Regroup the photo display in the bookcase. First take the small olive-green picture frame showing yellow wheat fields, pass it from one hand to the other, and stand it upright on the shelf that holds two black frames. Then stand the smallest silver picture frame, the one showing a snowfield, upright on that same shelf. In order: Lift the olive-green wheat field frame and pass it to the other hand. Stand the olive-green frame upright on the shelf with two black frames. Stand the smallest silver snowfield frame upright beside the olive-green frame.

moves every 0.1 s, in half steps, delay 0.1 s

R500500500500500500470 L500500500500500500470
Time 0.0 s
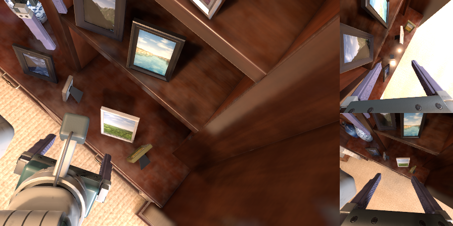C570 R485614265499588547594517469080e476585187 L466629329516599494486496401080e416575370

R506518500506502500500 L499514485491494505500
R518548502515504499500 L499536465479484511500
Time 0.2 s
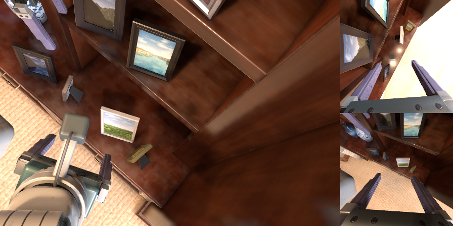C570 R486616265500587549593518469080e476586187 L466630328514599491489493401076e416575370

R528580503523508499500 L497558442466472518500
R538598506529510499500 L497568429458466520500
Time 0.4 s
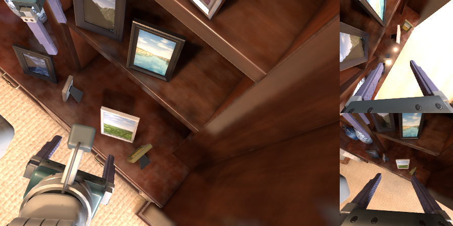C570 R488622265500584553593519469070e473591183 L466634323510598484496484401062e418579370

R542608505533512497500 L499572422453460522500
R544612504535514497500 L500572420451458523500
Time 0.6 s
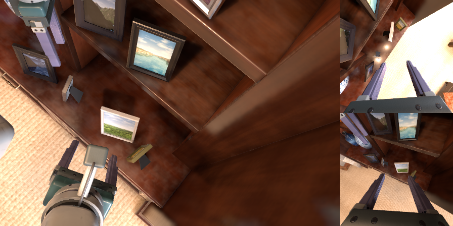C570 R493634266503577564592523467050e467598180 L466643314505594467514466407050e419584369

R541614503534516493500 L500568420451456525500
R540614501531518492500 L499560422455456523500
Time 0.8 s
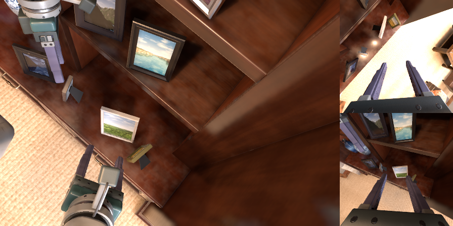C570 R495642266507571570591525466050e461604177 L466648309504590456526457414050e419589368

R536612501526524489500 L502554423458452525500
R530610502523532486500 L502548425460450524500
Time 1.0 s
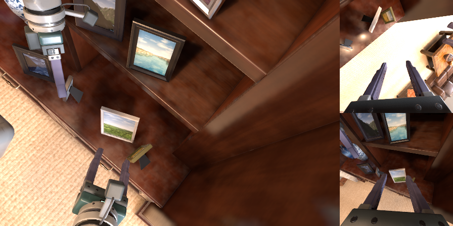C570 R499653266514564576589526462050e456610177 L466653301504583444542448426050e418594366

R525600504514538485500 L504532431464448525500
R522594508508542485500 L502516436470444525500
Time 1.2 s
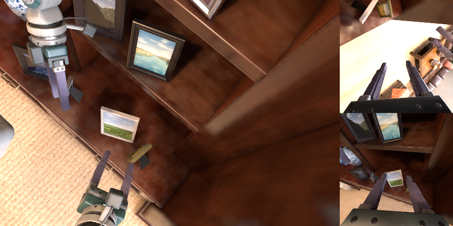C570 R502665266528558576584523451050e451615179 L466657293509574434561444445050e417599364

R518576509501540491500 L503498446478440529500
R513558508495538497500 L502486455485440530500
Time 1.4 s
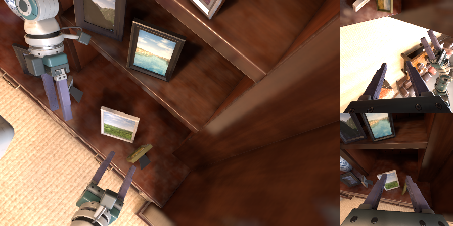C570 R503671267537557573580521443050e446620183 L466657289513572432572446457050e416601363

R514540504491534503500 L502482468486442534500
R511528501489528506500 L502484476485444537500
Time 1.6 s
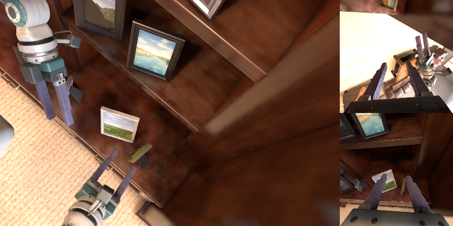C570 R504675268544559567573520434050e441625188 L466656286519571432584453474050e415602363

R508516499491518505500 L503490484483446537500
L503494489485452537500
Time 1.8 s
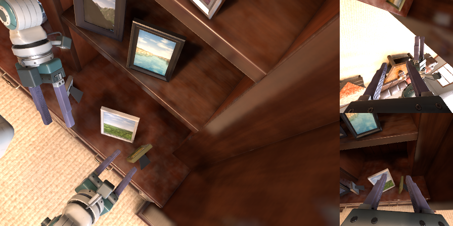C570 R505677268548563562567519428050e438628191 L467655284523569432594465497050e413603362

L501496496486460534500
R500500500 L502498499489468529500
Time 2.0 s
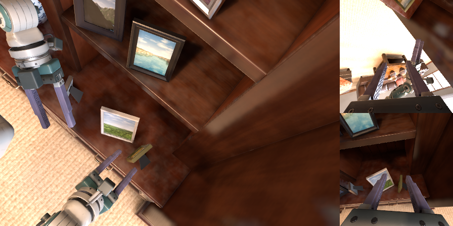C570 R505677268548563561567519428050e438628192 L467654283524569432596473507050e413603362

L500500500492478520500
hold
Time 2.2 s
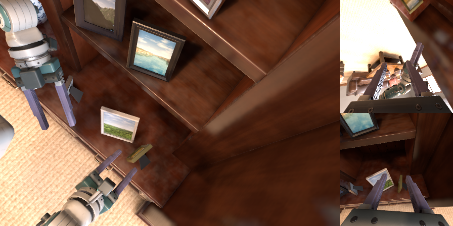C570 R505677268548563561567519428050e438628192 L467654283525569432597481516050e412604362

hold
hold
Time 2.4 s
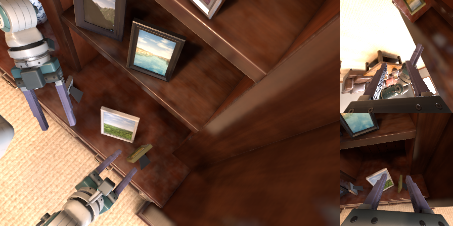C570 R505677268548563561567519428050e438628192 L467654283525569432597482517050e412604362

L500500500500500500500
R500508500e500506500 L501506502e497508499
R500518500e500518500 L501518502e497520499
R500534500e500534500 L500534500e498534501
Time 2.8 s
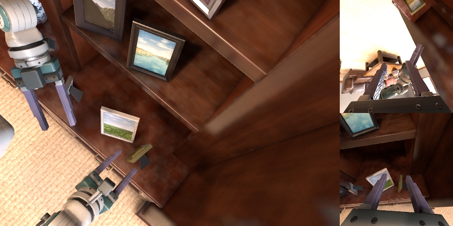C570 R505678268548563561567519428050e438629192 L467655284525569432597482517050e411605362

R500544500e501544502 L500546500e500544500
R500556500e501548502 L500556500e499550498
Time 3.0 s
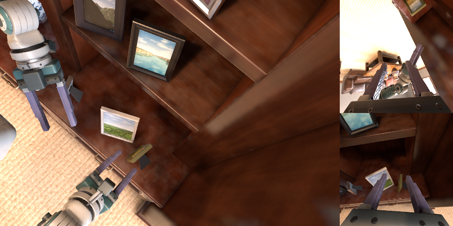C570 R505681268548563561567519428050e438633192 L467658283525569432597482517050e412609362

R500556500e501548502 L500556500e497550499
R500552500e501548502 L500552500e497548499
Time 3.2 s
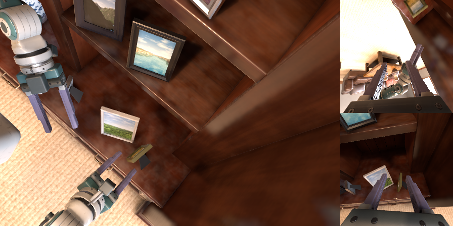C570 R505688268548563561567519428050e438638192 L467665283525569432597482517050e411614361

R500546500e501546502 L500546500e498546501
R500548500e501546502 L500548500e498546501
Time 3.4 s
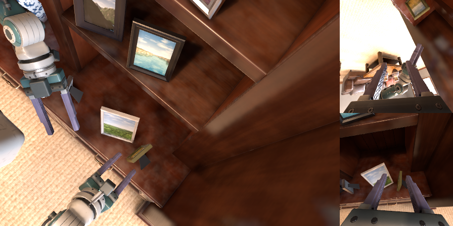C570 R505691268548563561567519428050e438642192 L467669283525568432597482517050e411619361

R500546500e502546499 L500546500e500546500
R500546500e502548499 L500546500e500546500
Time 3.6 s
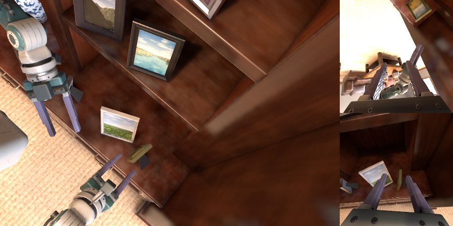C570 R505697268548563561567519428050e438646192 L467674283525569432597482517050e411623361

R500546500e500548500 L500546500e500546500
R500546500e500548500 L500544500e501546502
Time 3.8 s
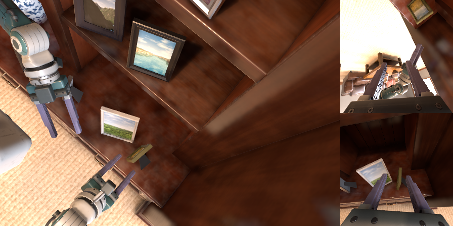C570 R505700268548563561567519428050e438651192 L467677283525569432597482517050e411627361

R500546500e500548500 L500546500e500546500
R502546499e500548500 L500546500e500546500
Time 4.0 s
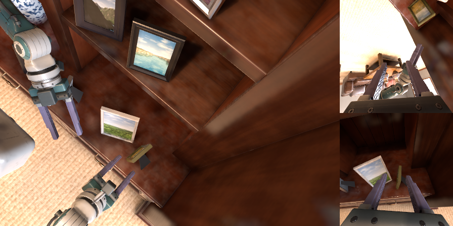C570 R505705268548563561567519428050e438655192 L467682283525569432597482517050e411632361

R500548500e500548500 L500550500e498548501
R500548500e500548500 L500548500e498548501
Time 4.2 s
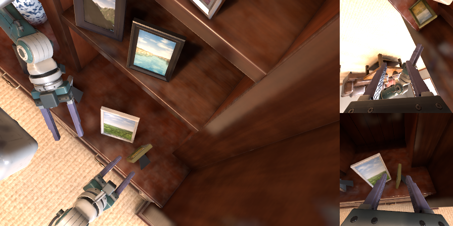C570 R505710268548563561567519428050e438660192 L467687283525569432597482517050e411636361

R500546500e500548500 L500546500e500546500
R500544500e500546500 L500544500e501544502
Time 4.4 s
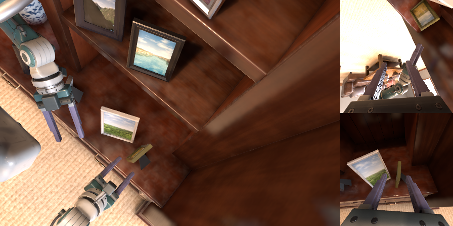C570 R505714268548563561567519428050e438664192 L467691283525569432597482517050e411641361

R500536500e499546498 L500538500e501542502
R500526500e501538496 L501526502e501534504
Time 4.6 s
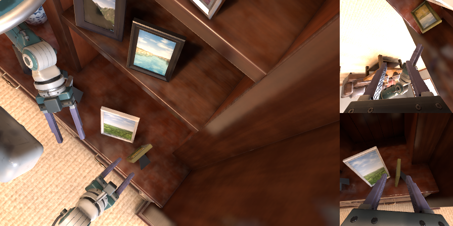C570 R505719268548563561567519428050e438668192 L467696283525569432597482517050e411645361

Re501522497 L500512500
R500504500
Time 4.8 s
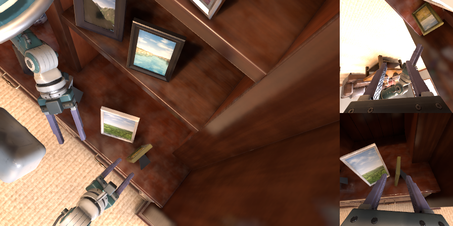C570 R505720268548563561567519428050e438671192 L467697284525569432597482517050e412647362

hold
L500502500
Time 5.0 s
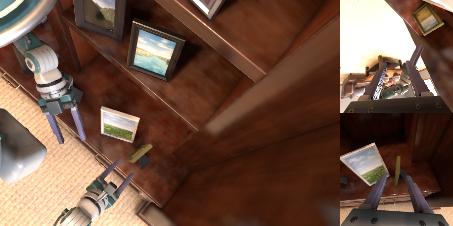C570 R505720268548563561567519428050e438671192 L467697283525569432597482517050e412647362

hold
hold
R508522510500502500500
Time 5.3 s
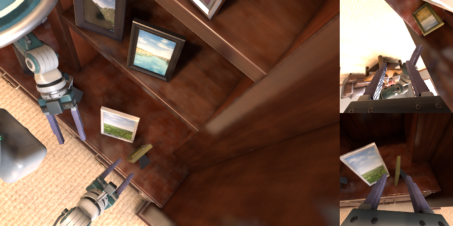C570 R505720268548563561567519428050e438671192 L467697283525569432597482517050e412647362

R517542520
R522552527
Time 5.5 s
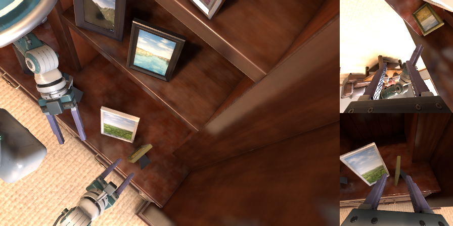C570 R506724269548563561566519427050e439672195 L467697283525569432597482517050e412647362

R523548526498502501500
R523542526
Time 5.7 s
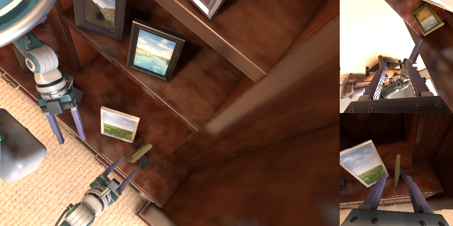C570 R508727271548563561566519427050e442672199 L467697283525569432597482517050e412647362

R522536528
R522530527
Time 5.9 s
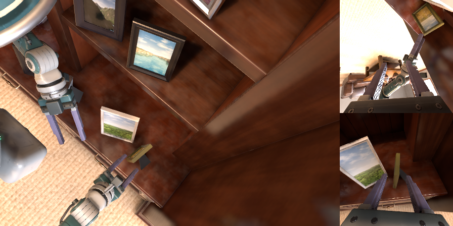C570 R510731274549563560565519427050e444672203 L467697283525569432597482517050e412647362

R518524523
R515520518
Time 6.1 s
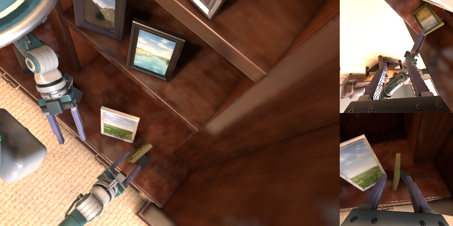C570 R512734276549563560565519427050e447671207 L467697283525569432597482517050e412647362

R511516515
R507510508
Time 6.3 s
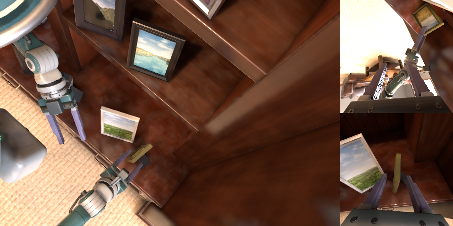C570 R513736278549563560565519427050e449670209 L467697283525569432597482517050e412647362

hold
hold
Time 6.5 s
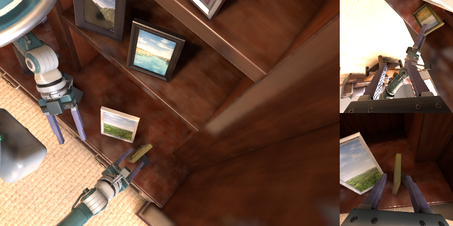C570 R514736279549563560565519427050e450670210 L467697283525569432597482517050e412647362

R500500500500500500460
R500502500500500500460
R500502500500500500460
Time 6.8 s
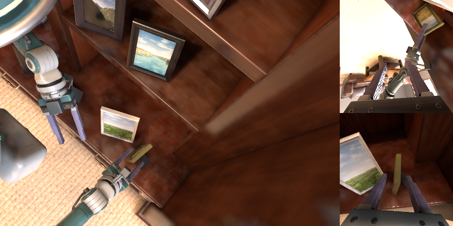C570 R514736279549563560565519427050e450670210 L467697283525569432597482517050e412647362

R500500500
hold
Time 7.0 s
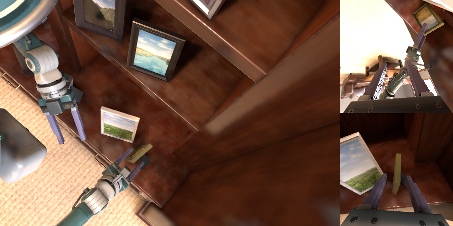C570 R514737279549563560565519427048e450670210 L467697283525569432597482517050e412647362

R500500500500500500460
R500500500500500500466
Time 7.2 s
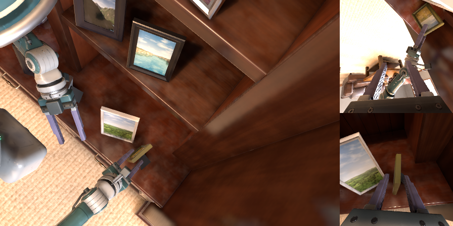C570 R514736279549563560565519427030e450670210 L467697283525569432597482517050e412647362

R500500500
hold
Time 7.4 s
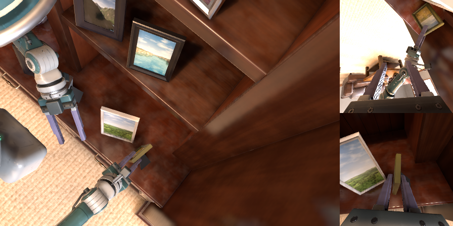C570 R514736279549564560565519427014e450670210 L467697283525569432597482517050e412647362

hold
hold
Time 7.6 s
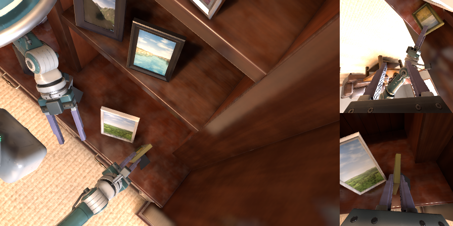C570 R514736279549563560565519427014e450670210 L467697283525569432597482517050e412647362

hold
R500496500e506492498 L500496500
R500482500e506478498 L500482500e500480500
R502464499e504462499 L500464500e500462500
